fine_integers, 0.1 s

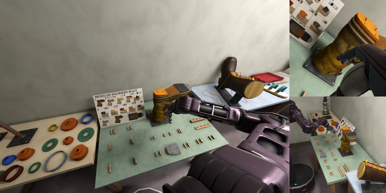R 380 -352 275, -3 4 -100, 95 -32 -4, 81, tips 12 -10 103, 20 88 105, 5 89 106, -8 34 56, -17 33 50. Base. Camera 123 -46 752, 66 -38 -65, -50 -87 0
38024,-35154,27471,-25108,-18036,22,8060,1214,-965,10348,2021,8761,10484,548,8932,10558,-788,3394,5557,-1742,3258,5005,0,0,0

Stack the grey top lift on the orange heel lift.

35433,-35288,22439,-25133,-18055,-1,8060,1224,-919,10367,2005,8803,10478,542,8917,10559,-792,3403,5569,-1723,3250,4999,-16,18,0
